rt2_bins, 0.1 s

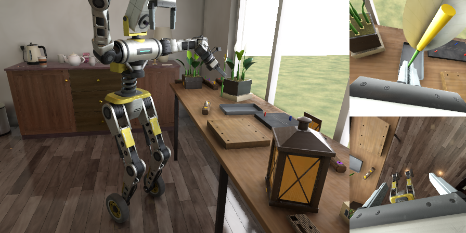R 428 -184 1303, 0 0 -100, 0 -100 0, 110. L 418 371 1023, 53 49 -69, 68 -73 0, 4. Base. Camera 1174 -975 1315, -61 71 -35, 76 65 1

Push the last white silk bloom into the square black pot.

0 128 128 128 128 128 128 0 128 128 128 128 128 128 255 128 128 140
